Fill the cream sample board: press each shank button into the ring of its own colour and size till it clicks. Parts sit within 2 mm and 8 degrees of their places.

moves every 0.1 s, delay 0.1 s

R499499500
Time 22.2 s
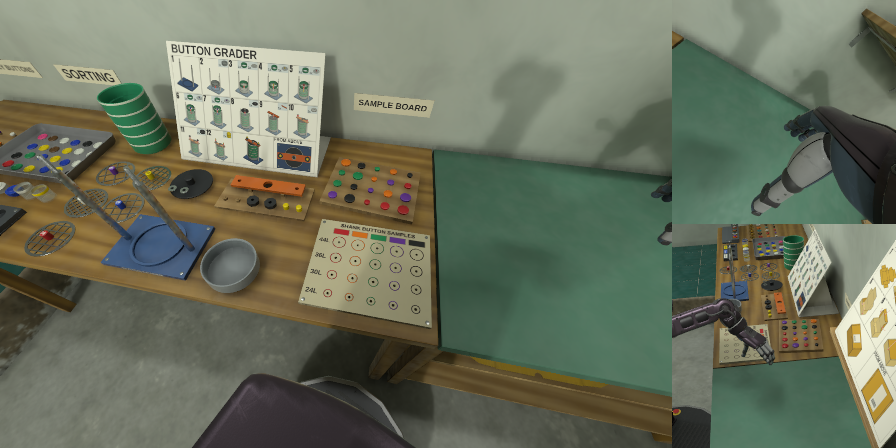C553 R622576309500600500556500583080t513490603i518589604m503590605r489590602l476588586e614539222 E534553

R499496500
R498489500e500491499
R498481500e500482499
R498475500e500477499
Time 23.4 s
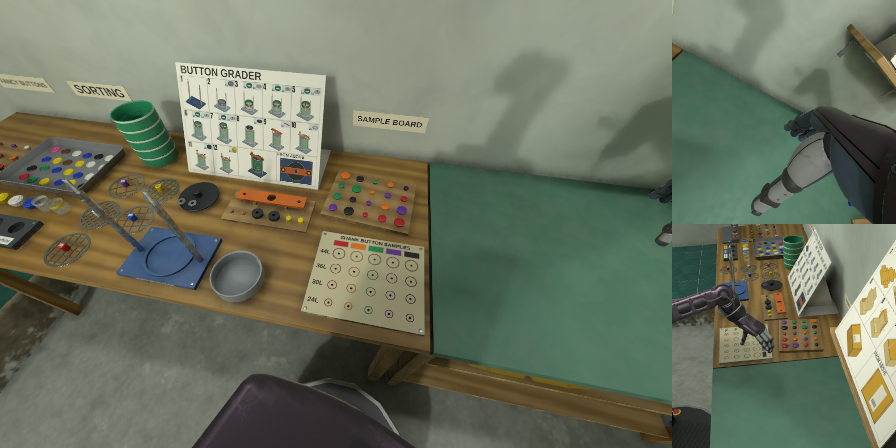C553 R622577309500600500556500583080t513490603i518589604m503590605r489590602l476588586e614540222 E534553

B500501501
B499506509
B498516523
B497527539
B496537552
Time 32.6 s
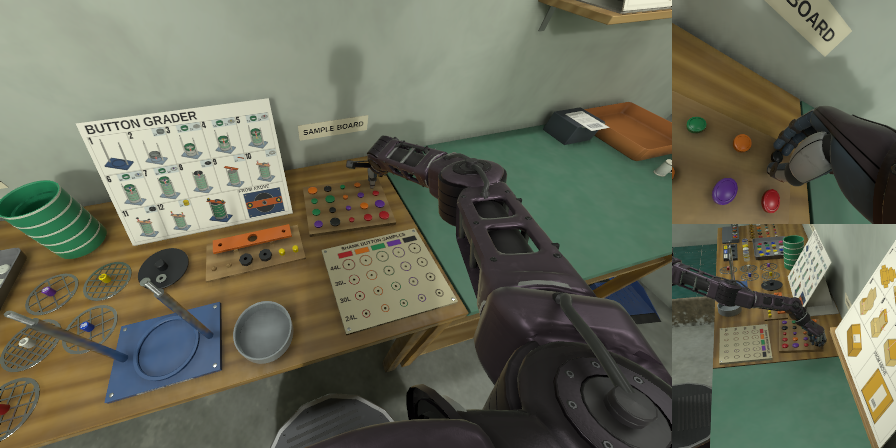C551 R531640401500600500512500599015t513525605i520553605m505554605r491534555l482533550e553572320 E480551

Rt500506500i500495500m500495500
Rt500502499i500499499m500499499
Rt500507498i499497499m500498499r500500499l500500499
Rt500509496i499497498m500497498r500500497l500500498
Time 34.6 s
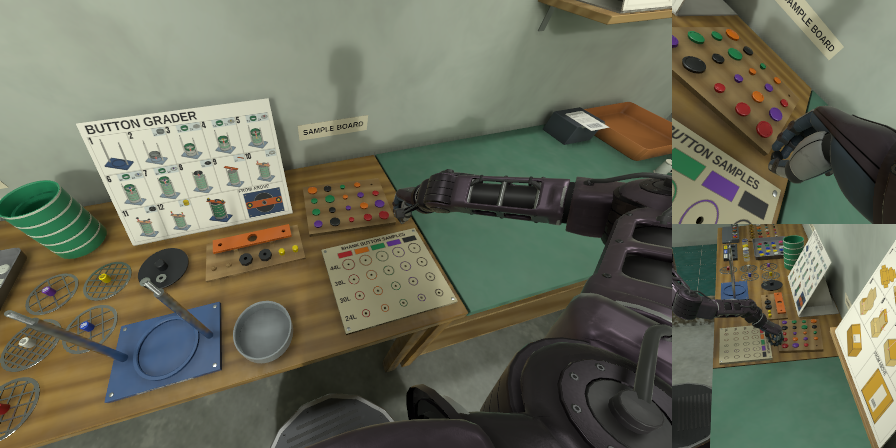C551 R547632355500600500473500596008t513529605i520550605m505549605r492535549l482534544e601559291 E480551

R518500446499487500500
R518500447499487500500
R518501446499486500500
R518503446500486500500
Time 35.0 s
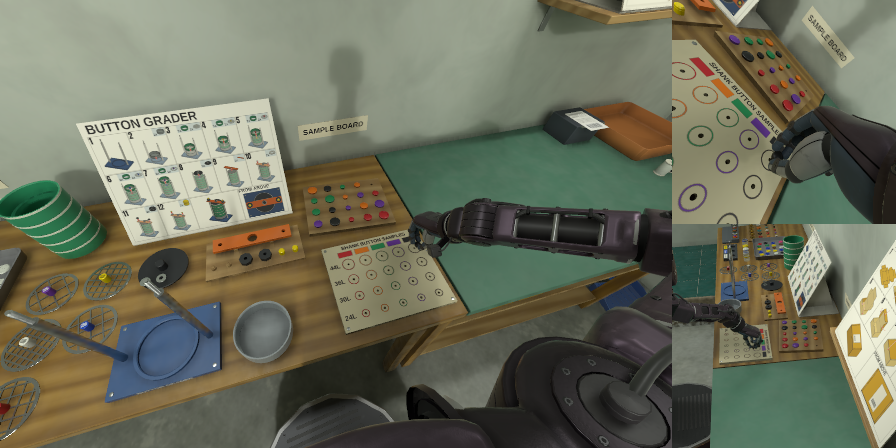C551 R553632337500600500459500591008t513529605i520550605m505549605r492535548l482534544e609556279 E480551

R518507447500487500500
R515510455499489500500
R510511468499492500500e506498477
R504509484
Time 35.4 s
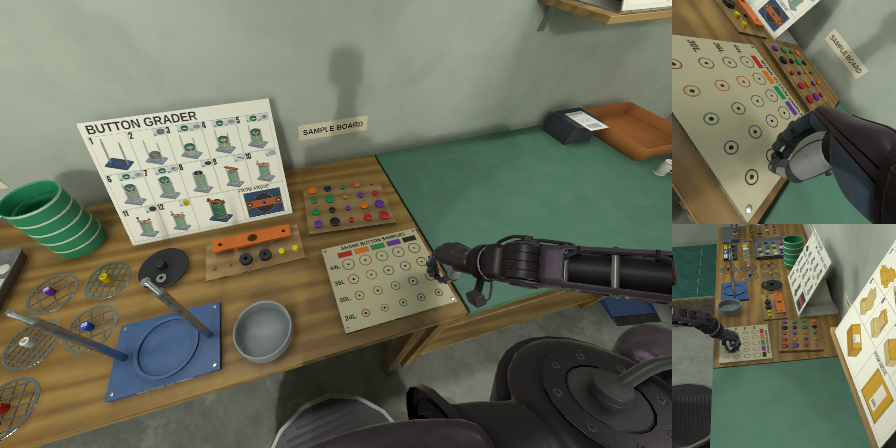C551 R560634317500600501444500583008t513529605i520550605m505549605r492535548l482534544e614550264 E480551

R501505494
hold
R499500500
hold
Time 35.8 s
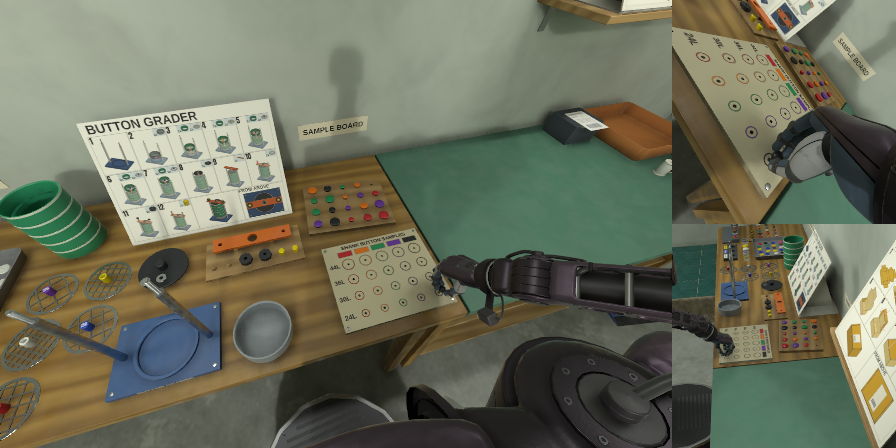C551 R561637312500600500441500581008t513529605i520550605m505549605r492535548l482534544e614551260 E480551

hold
R498501500
hold
R498502501
R499504501
R499505500
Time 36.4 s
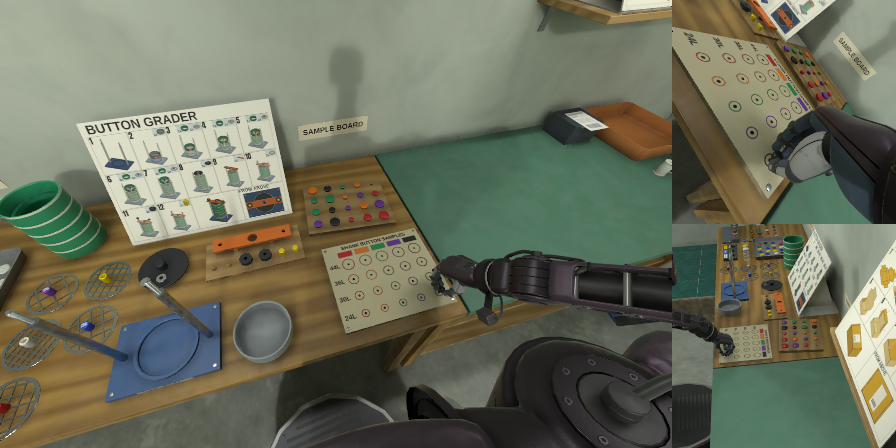C551 R561637312500600500441500581008t513529605i520550605m505549605r492535548l482534544e614551260 E480551

R499505500
R499505500
R499505500
R499504500
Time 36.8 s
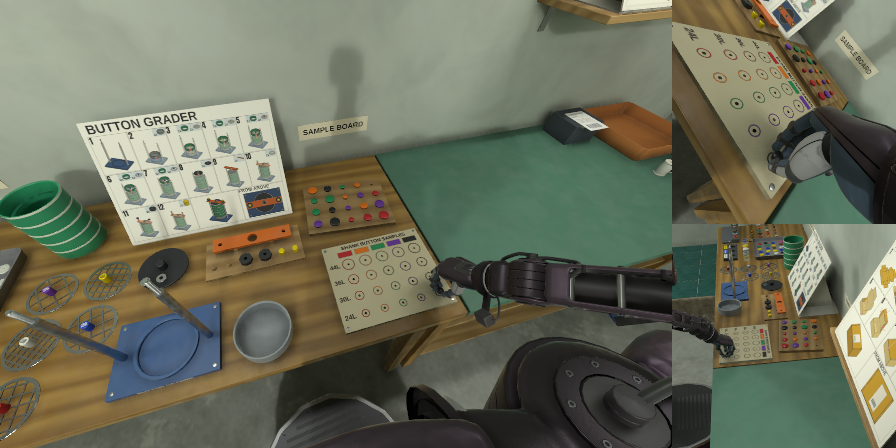C551 R561639313500600500441500581008t513529605i520550605m505549605r492535548l482534544e614552261 E480551

hold
hold
hold
hold
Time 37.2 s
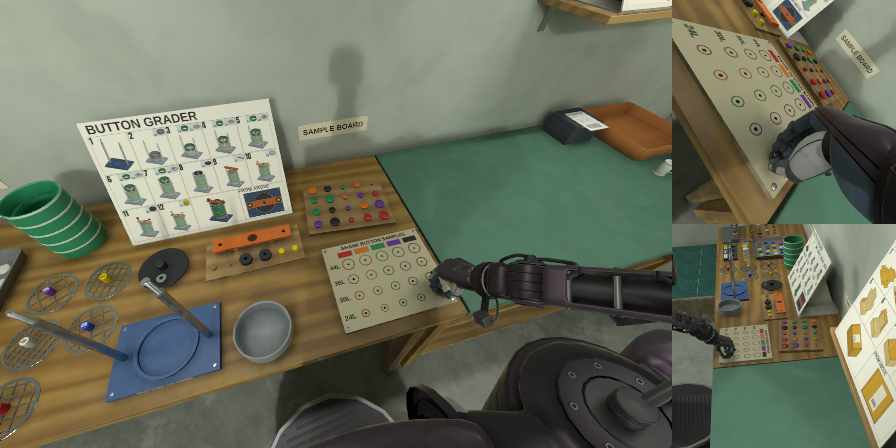C551 R561640313500600500441500581008t513529605i520550605m505549605r492535548l482534544e614553262 E480551

hold
R499501501
Rt499507498i499495499m501496498l500501500
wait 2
Rt500504499i499498499m500498499
Rt501500500i500501500m499500500l500499500
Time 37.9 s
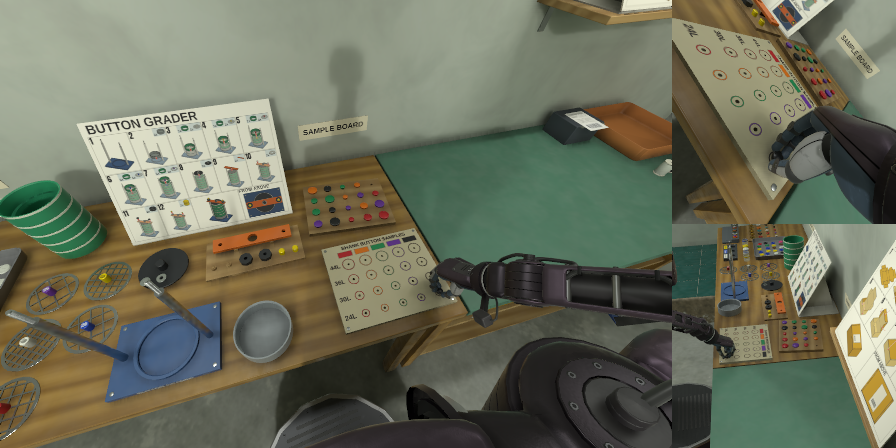C551 R561640313500600500441500581008t513528605i520549606m506549605r492535548l482535544e614553262 E480551

Rt500498500i500503500m499502500
R499500500t500496500i500505500m499504500
Rt500493500i500507500m500508500r500500502l500500501
Rt500493500l500500501
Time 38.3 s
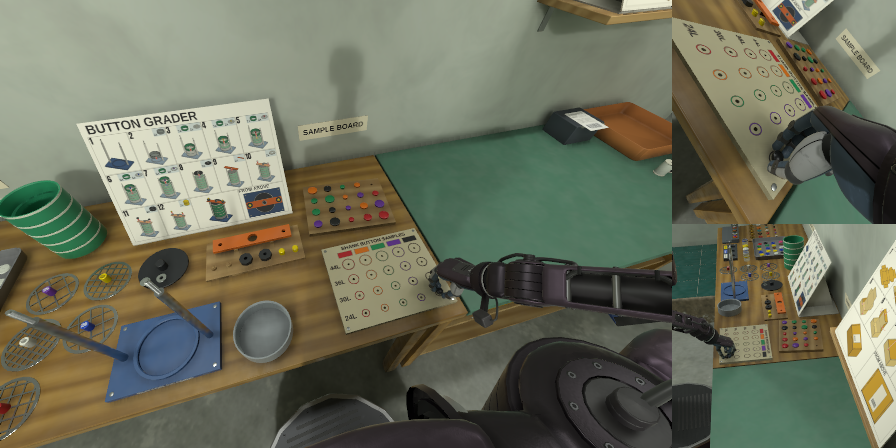C551 R561640313500600500441500581012t513527605i520552605m505551605r492535548l482534544e614553262 E480551

Rt500496500r500499505l501499504
Rm500501500
R499497500r500500503l500500503
R499492500t500501500r500500502l500500502
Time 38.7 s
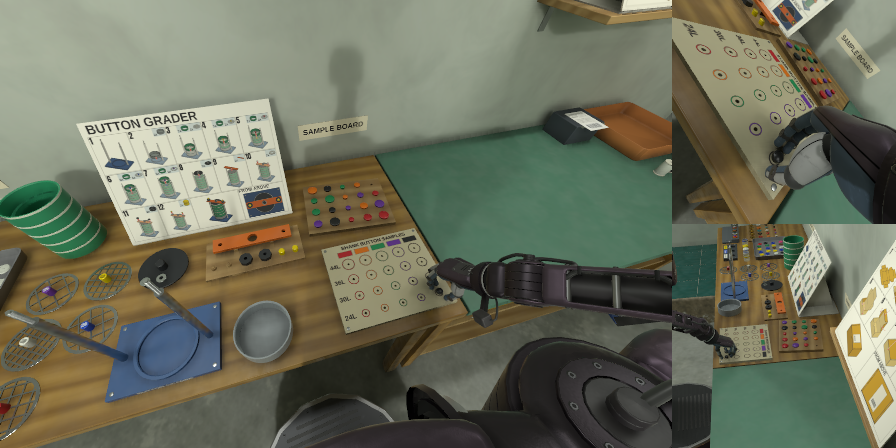C551 R561640313500600500441500581024t513521605i520557606m505558605r492534553l482533548e614553262 E480551

R496490503
R492492510
R491498513r500499501l500500501
R493503511
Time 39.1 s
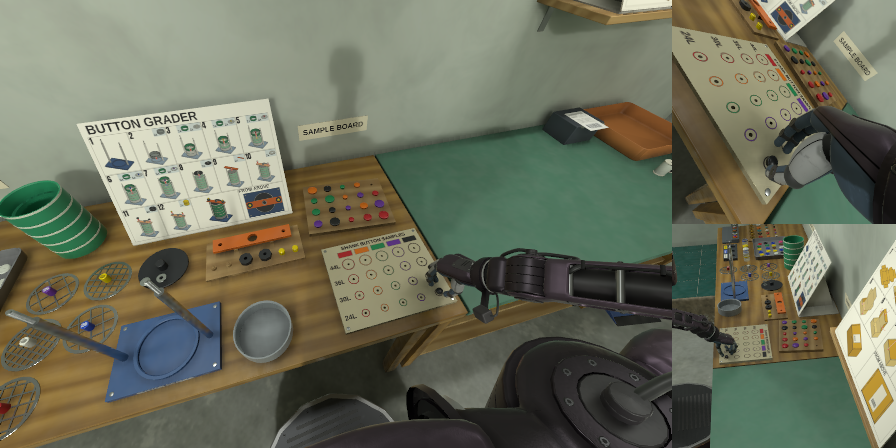C551 R560637314500600500441500581023t513521605i520557606m505557605r492534554l482533549e614552263 E480551

R496508506
R499513503
R502515502
R503515502500500500500
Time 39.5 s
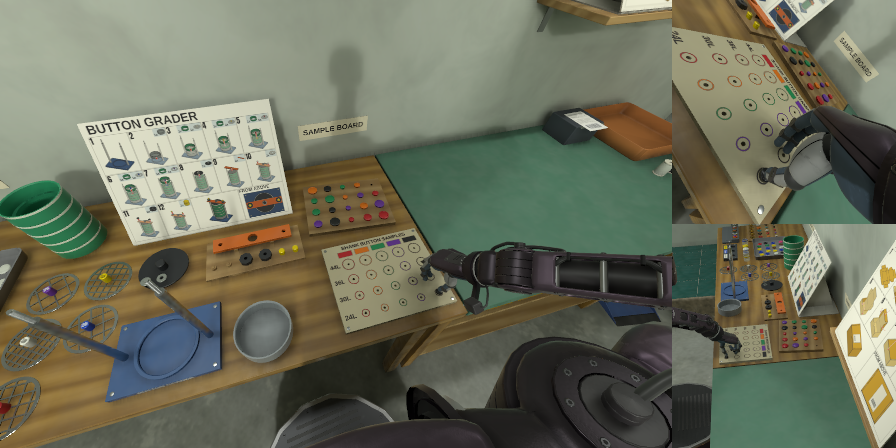C551 R558639318500600500441500581026t512518605i520557606m505557605r492534555l482533550e613554268 E480551

R503508502t502504500
R503496502
R502490502t503504501
R500490501t502503500
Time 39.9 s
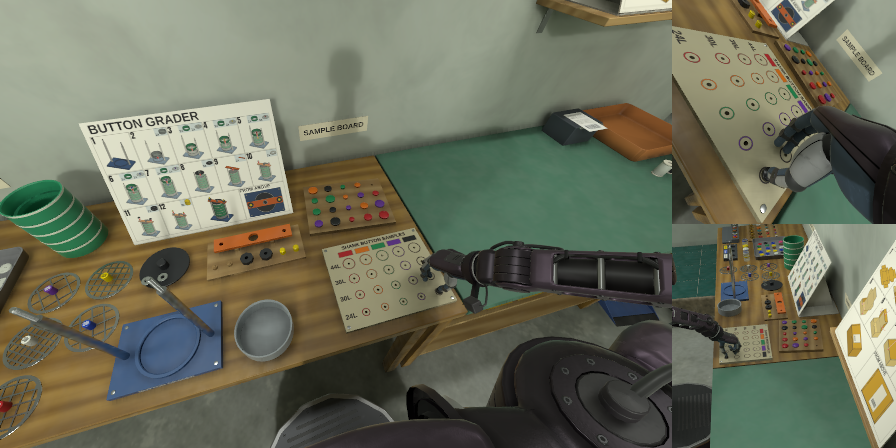C551 R558638317501600499441501581023t512521604i520557606m505557605r492534555l482533550e613552266 E480551

Rt501500500
Rt500499500
Rt499498500
R499500500
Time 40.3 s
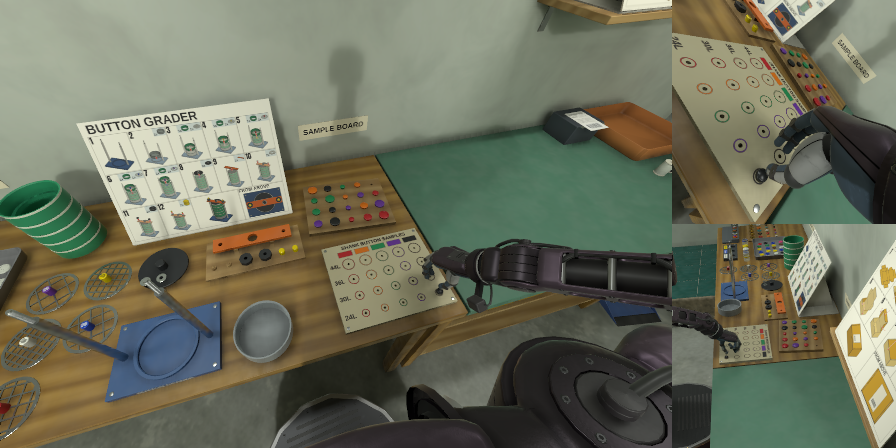C551 R558636317500600500441500581022t513522604i520557606m505557605r492534555l482533550e614552265 E480551

hold
R495498504
R489496512500502500500
R480494524500504500500
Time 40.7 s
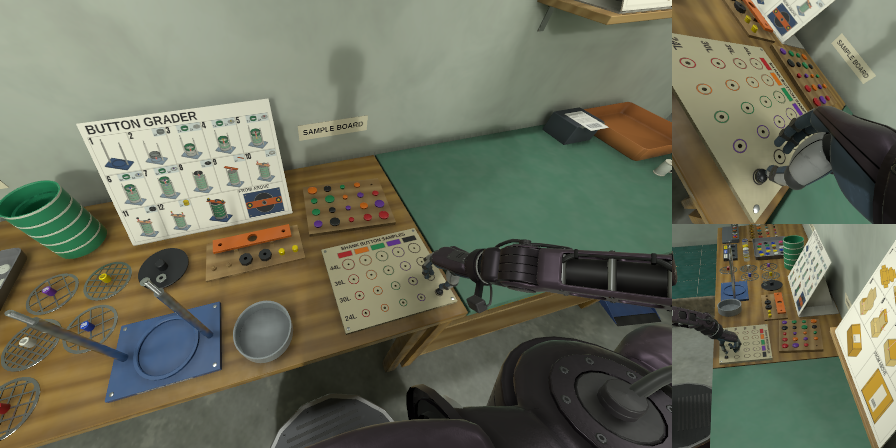C551 R557636318500600500441500581023t513521604i520557606m505557605r492534555l482533550e613553266 E480551

R471494535500506500500
R465496543500507500500
R463498546500507500500
R463499545500507500500
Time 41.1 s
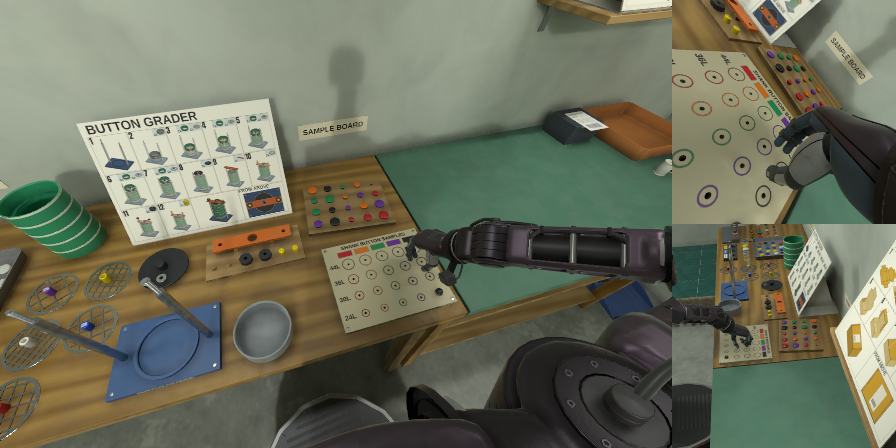C551 R547634332500600500448500585023t513521604i520557606m505557605r492534555l482533550e607557282 E480551

R463499545500507500500
R463499544501507500500e466507544
R463499544501507500500
R463499544501507500500
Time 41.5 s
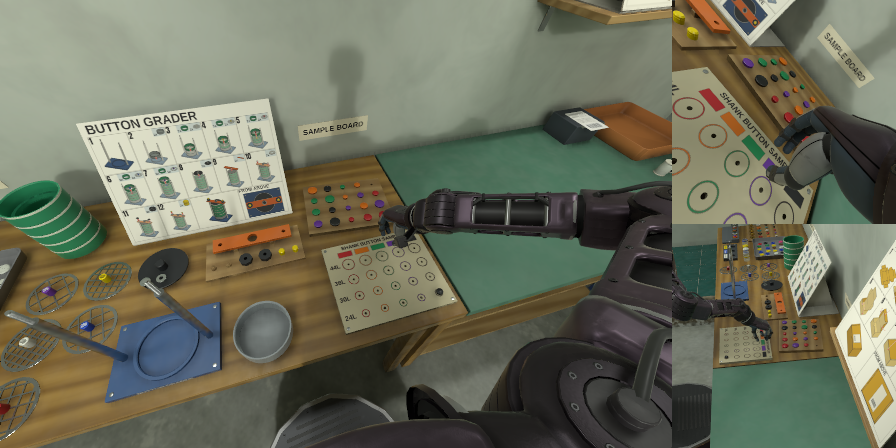C551 R534634347500600499455500589023t513521604i520557606m505557605r492534555l482533550e597561296 E480551

R464499544500508500500
R464500545501508500500
R464502545501508499500e451506531
R469505537501506499500
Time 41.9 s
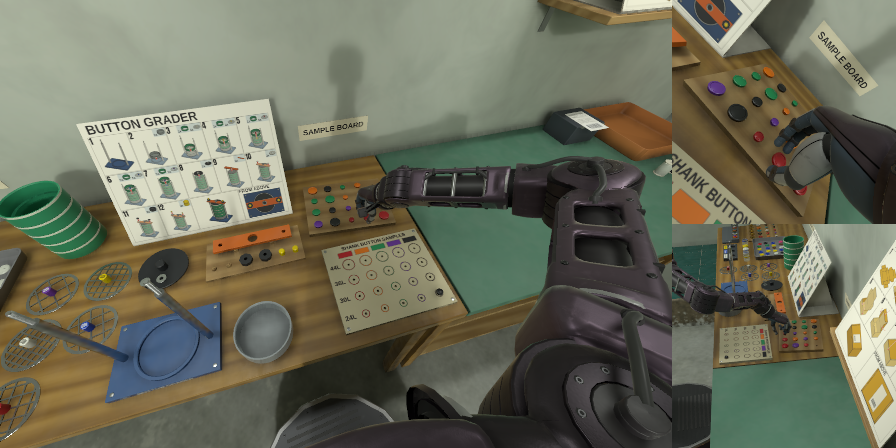C551 R521634365500600499464500593023t513521604i520557606m505557605r492534555l482533550e582563310 E480551

R478507525501504500500
R490507512
R497504504
hold
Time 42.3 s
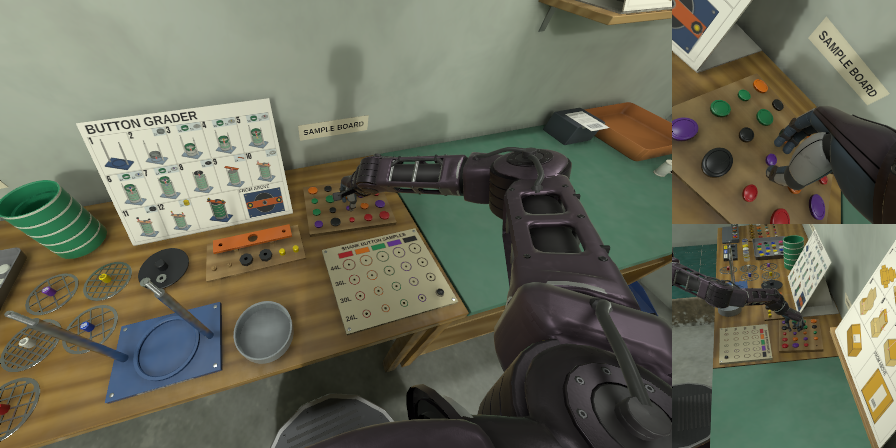C551 R512636376500600500470500595023t513521604i520557606m505557605r492534555l482533550e569565316 E480551

hold
hold
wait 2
R501499498
hold
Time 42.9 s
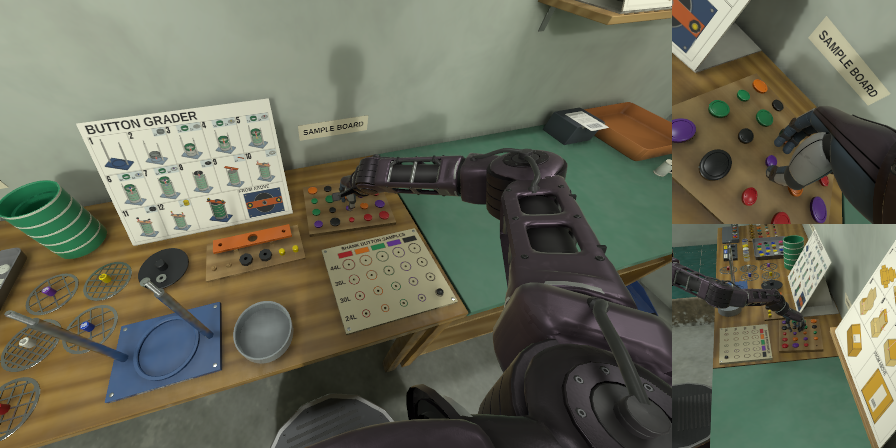C551 R511637376500600500470500595023t513521604i520557606m505557605r492534555l482533550e568566316 E480551

R500499498
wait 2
R500499499
R500503499t500505500i500494500m501496500
R500510499
